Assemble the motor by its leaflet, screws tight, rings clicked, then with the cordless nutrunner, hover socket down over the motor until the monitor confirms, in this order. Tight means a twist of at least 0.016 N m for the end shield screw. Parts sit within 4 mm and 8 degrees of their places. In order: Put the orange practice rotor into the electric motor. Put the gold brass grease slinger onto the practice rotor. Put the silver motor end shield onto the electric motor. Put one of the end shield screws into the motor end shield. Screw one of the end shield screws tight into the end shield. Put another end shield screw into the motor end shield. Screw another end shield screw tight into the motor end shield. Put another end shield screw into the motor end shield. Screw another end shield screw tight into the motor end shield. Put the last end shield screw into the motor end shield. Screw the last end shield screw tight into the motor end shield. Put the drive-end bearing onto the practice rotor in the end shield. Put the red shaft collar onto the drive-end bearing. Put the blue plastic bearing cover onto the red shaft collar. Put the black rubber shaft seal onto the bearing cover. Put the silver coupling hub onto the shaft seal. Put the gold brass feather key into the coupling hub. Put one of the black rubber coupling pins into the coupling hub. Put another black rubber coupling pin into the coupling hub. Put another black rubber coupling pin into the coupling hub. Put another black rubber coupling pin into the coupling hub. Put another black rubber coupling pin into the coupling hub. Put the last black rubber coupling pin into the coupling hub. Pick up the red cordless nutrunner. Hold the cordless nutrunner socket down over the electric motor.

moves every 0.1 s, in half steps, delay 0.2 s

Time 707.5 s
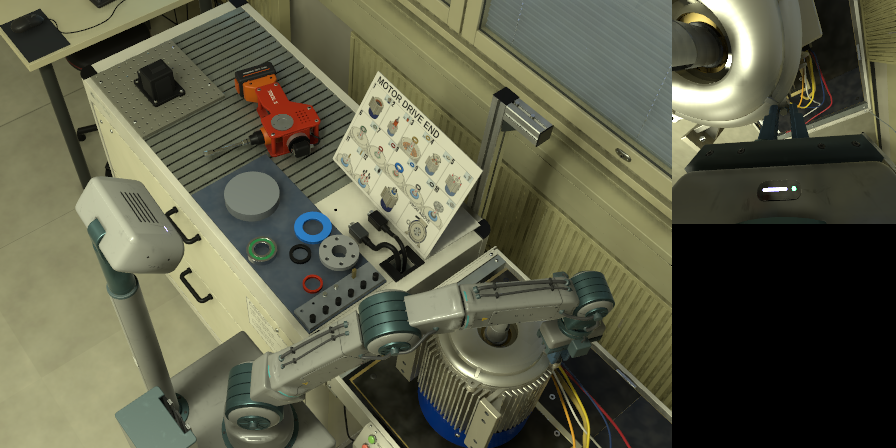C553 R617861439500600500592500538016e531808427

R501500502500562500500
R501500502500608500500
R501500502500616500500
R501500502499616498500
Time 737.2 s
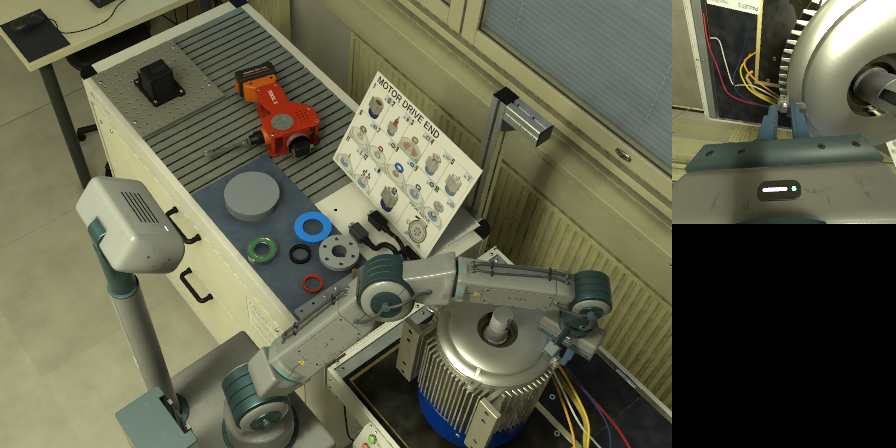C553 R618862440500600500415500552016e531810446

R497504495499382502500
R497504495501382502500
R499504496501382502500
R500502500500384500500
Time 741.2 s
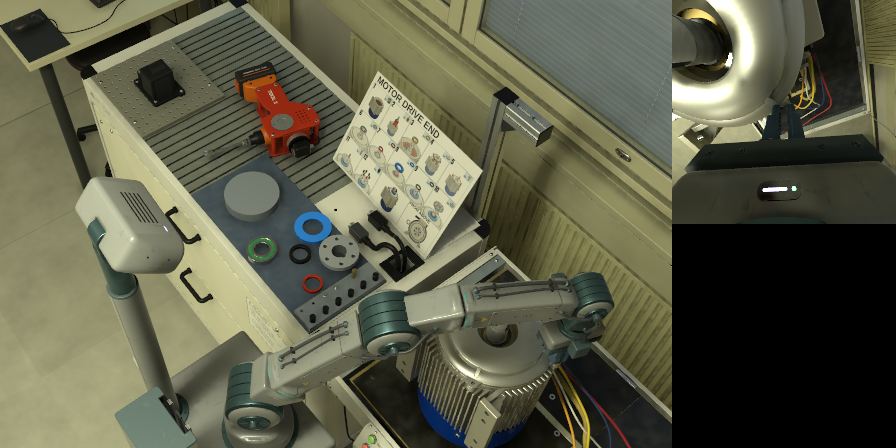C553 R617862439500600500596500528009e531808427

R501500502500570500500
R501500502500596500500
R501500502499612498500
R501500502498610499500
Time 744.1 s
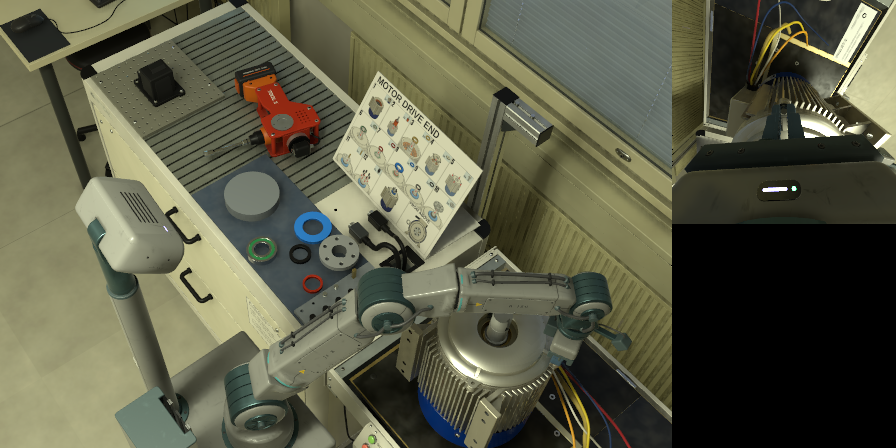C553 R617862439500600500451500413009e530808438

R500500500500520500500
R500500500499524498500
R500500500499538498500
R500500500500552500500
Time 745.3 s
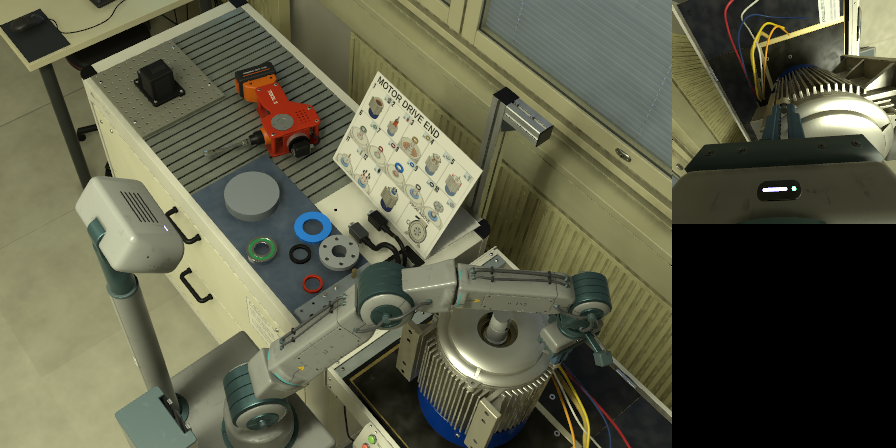C553 R617862439500600500412500452009e530808441

R500500500500512500500
R500500500500524500500
R500500500500520500500
R500500500500510500500
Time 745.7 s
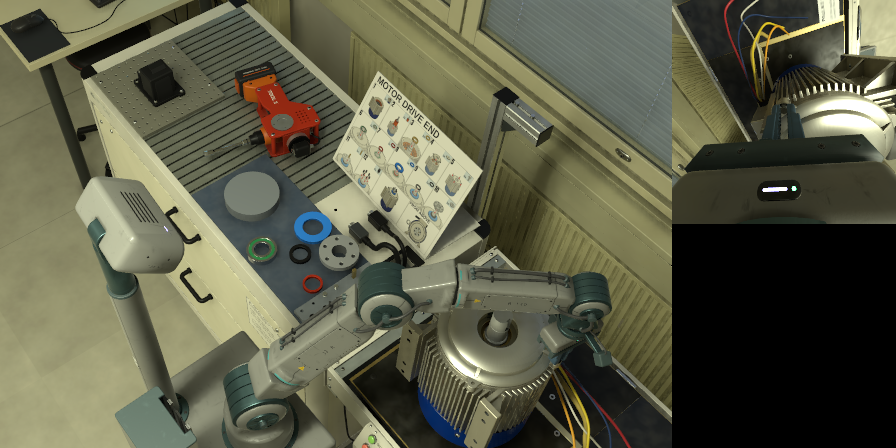C553 R617862439500600500410500456009e530808441

hold
hold
R500500500500502500510
R500500500500502500507
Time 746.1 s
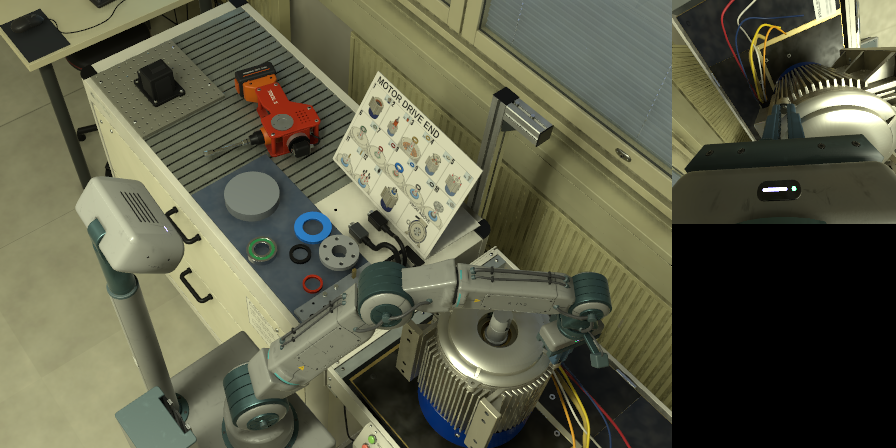C553 R617862439500600501408500462009e530808441

hold
hold
R500492500
R500476500
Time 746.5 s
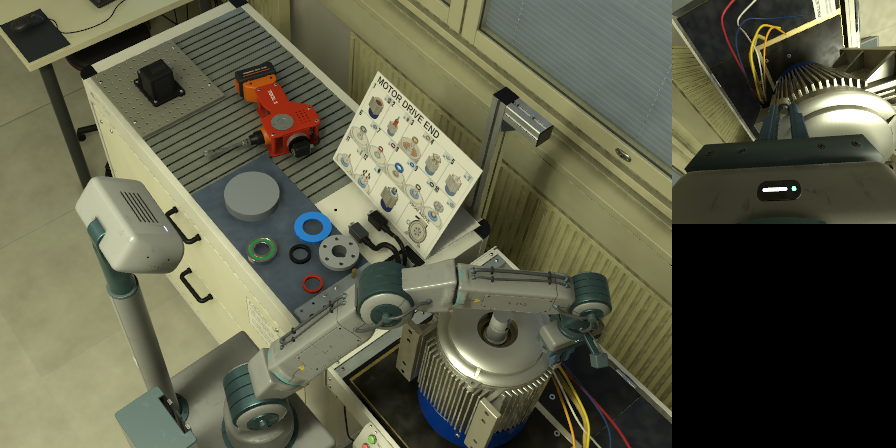C553 R617862439500600501407500463015e530808441

R494456508500496500500
R484440519500488500500
R472432534500480500500
R459430550500470500500
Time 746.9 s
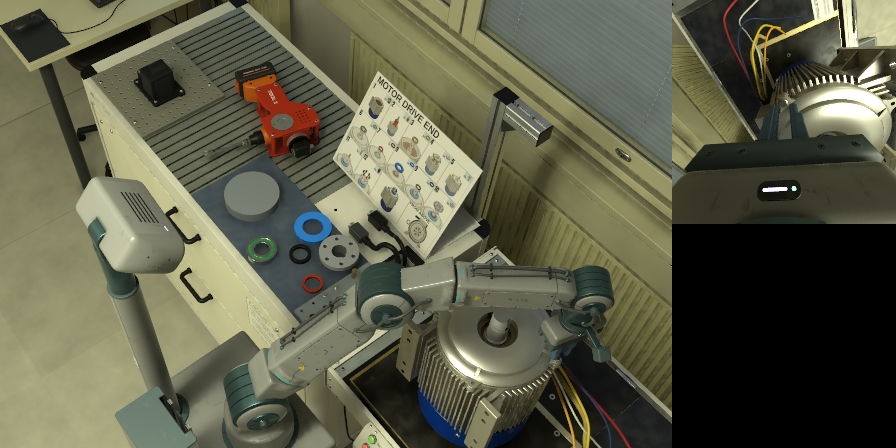C553 R616856440500600501408500461016e530808441

R448440563500464500500
R440454570500462500500
R434472573501462502500
R431486574500460500500
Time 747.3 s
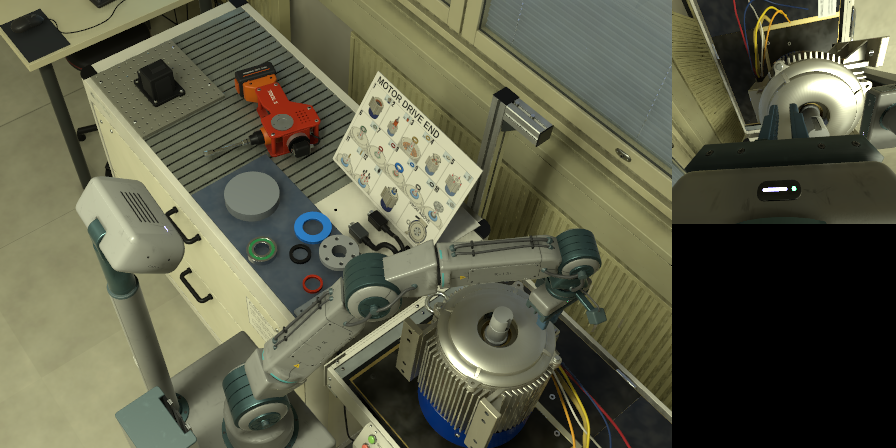C553 R607843451500600500419500442016e524804443

R427498575500460500500
R423504576500462500500
R422510572501462502500
R421518570501462502500
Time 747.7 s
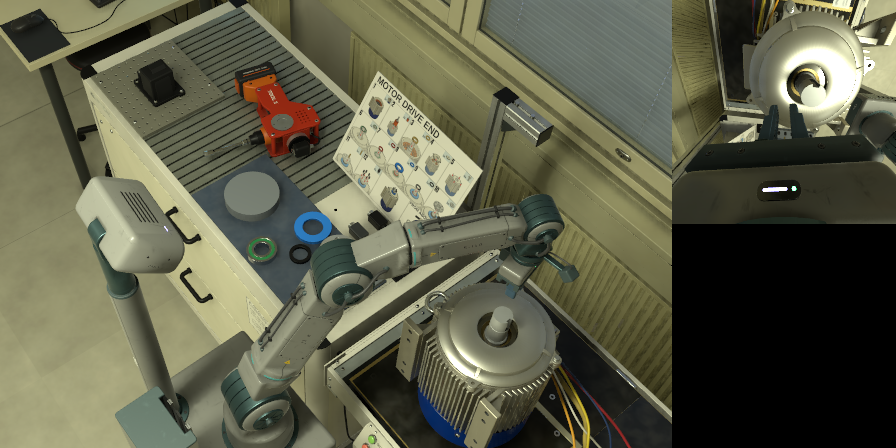C553 R593840466500600500438501421016e510797445

R421524568500462500503
R420528566500462500500
R420530565500460500500
R419534561501460502500
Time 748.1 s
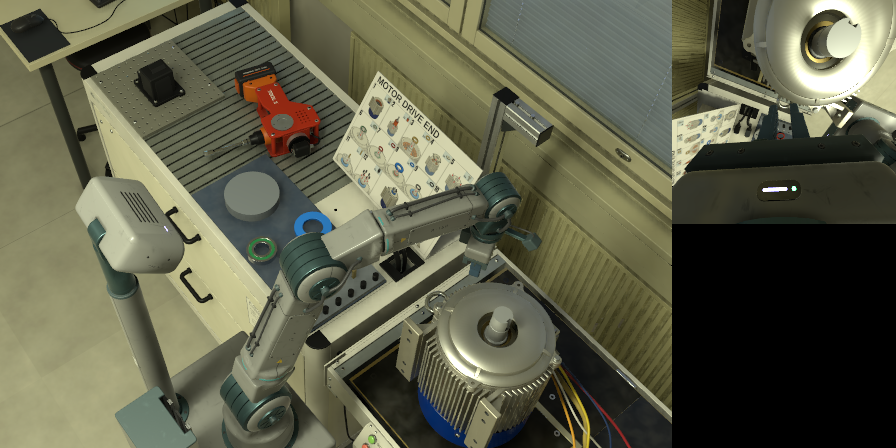C553 R576845481500600500462500407019e498791445

R420538556501462502500
R421542554500462500500
R423546551500462500500
R424552549500462500500
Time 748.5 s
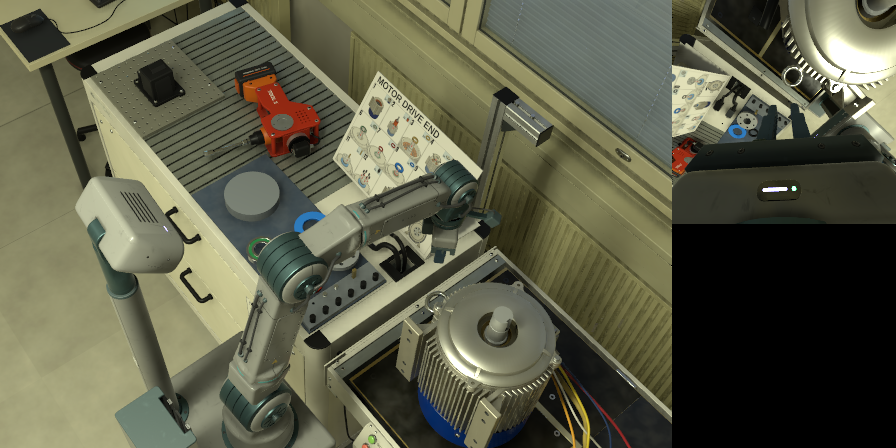C553 R560852493500600500490500401019e489789443

R431562543500462500500
R437574537501460502500
R442582532501460502500
R446586531500462500500
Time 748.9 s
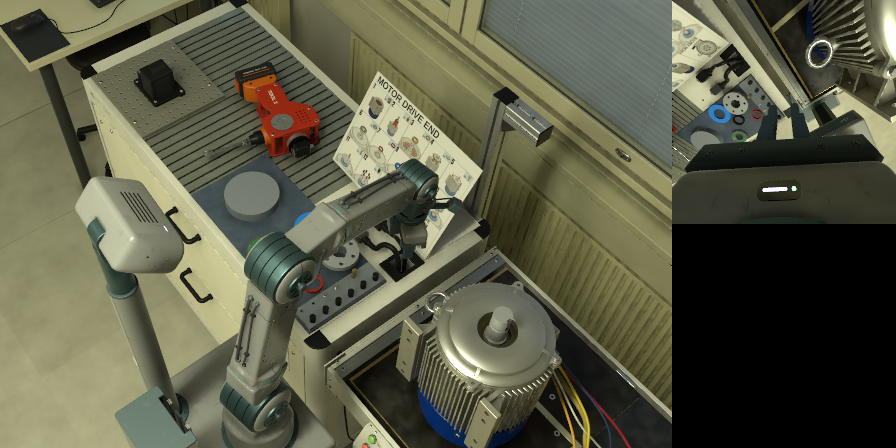C553 R544864503500600500517500402019e484788442

R446588529500462500500
R447590526500462500500
R447590526500462500500
R447590526501462502500
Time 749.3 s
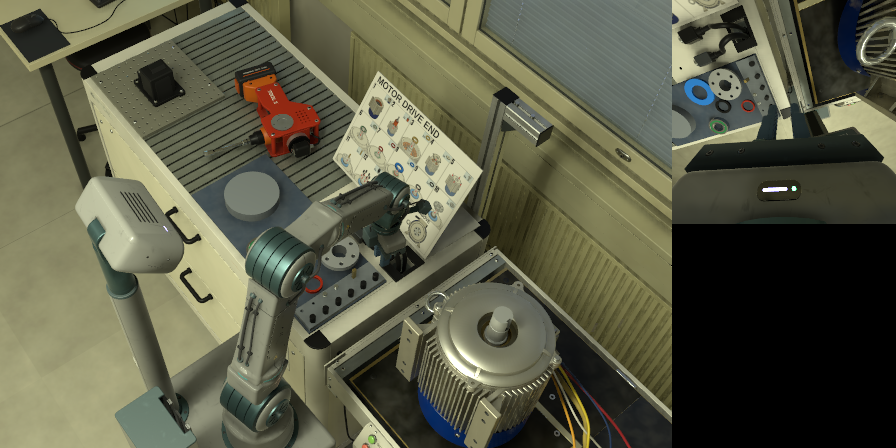C553 R533882509500600499544500410019e484788445

R446590524502460501500
R446590524502460499500
R446590522500462500500
R444590523500462500500
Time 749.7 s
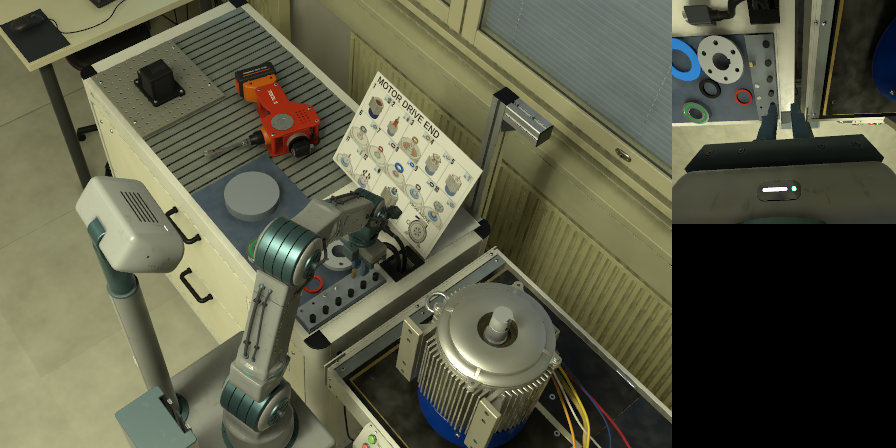C553 R522901514500600500567500426019e487790452

R444590523500462500500
R443590521502462499500
R451578519501466502500
R464558514501474502500
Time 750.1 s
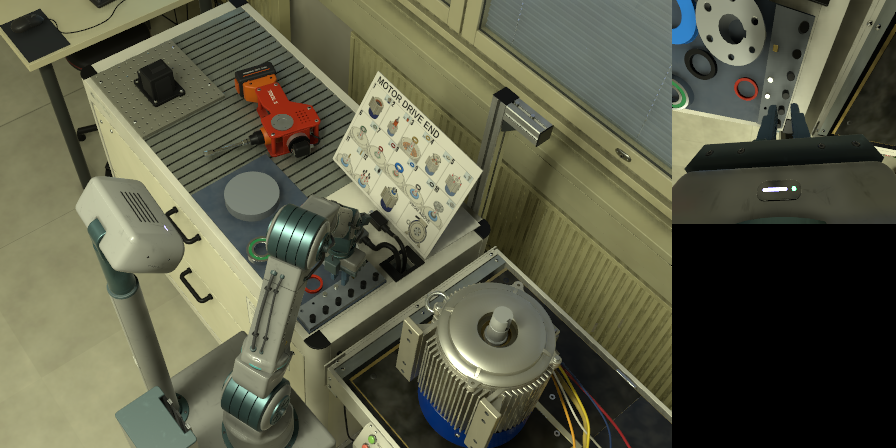C553 R511920519500600499585499447019e491795463

R479534508502486499500
R488516503502492499500
R496506501
hold
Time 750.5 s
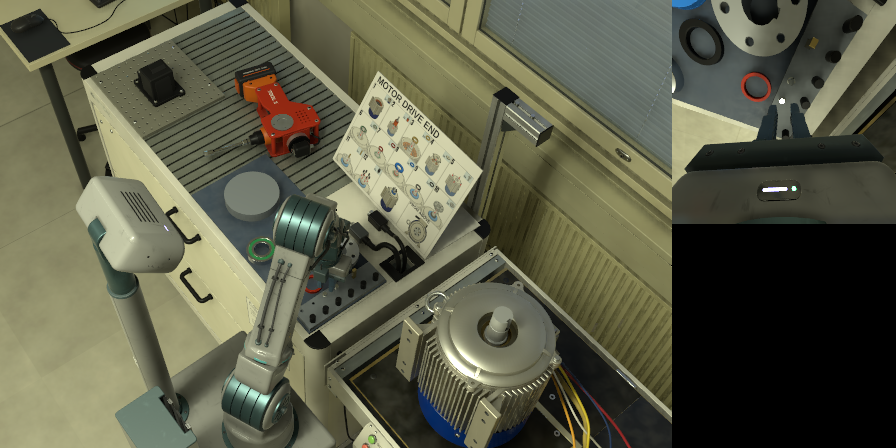C553 R504931522500600500592500462019e493801473

hold
hold
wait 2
R500512500500502500500
R498526501500504500500
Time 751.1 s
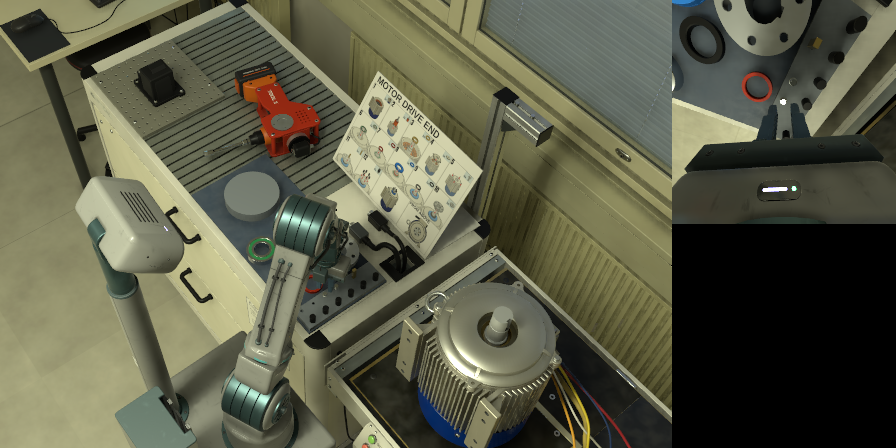C553 R504932522500600500593500463019e493801473

R498534501498504501500
R500534500
R500526500
R500516500
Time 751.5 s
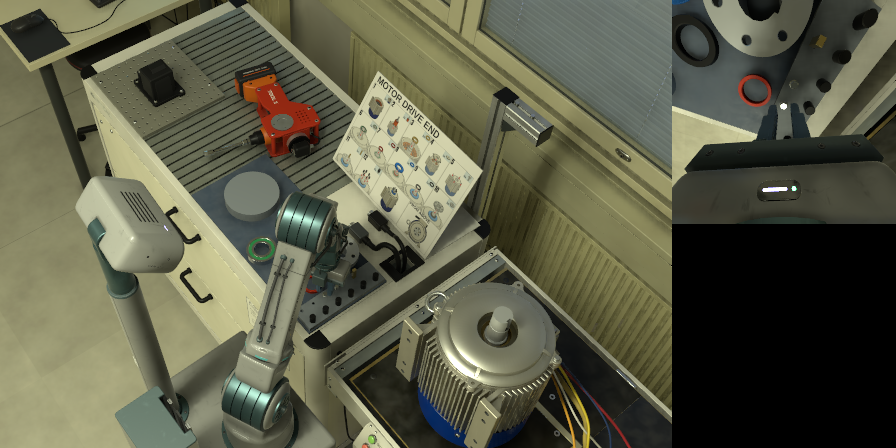C553 R504937522500600499592500461019e494803477

R499508498
hold
hold
hold
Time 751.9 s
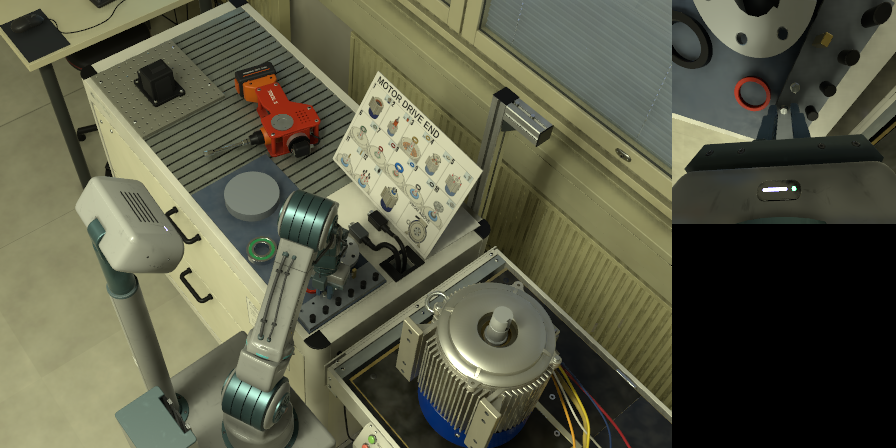C553 R503940522500600499592500461019e495806480

R500500500500502500481
hold
hold
hold
hold
